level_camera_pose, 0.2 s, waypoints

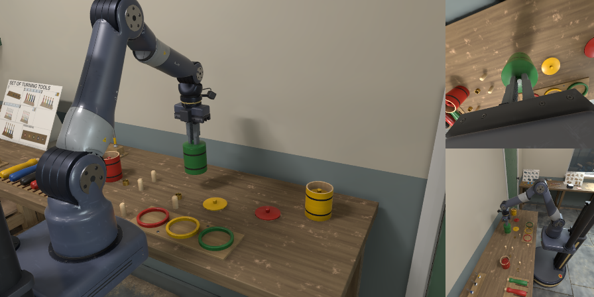R -113 448 1159, -1 100 0, 86 1 -52, 12. Base. Camera 1432, -1 38 92, 100 4 0
R472612540499600500586501448012 B500500500

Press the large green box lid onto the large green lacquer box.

R475612527499600500586501448000
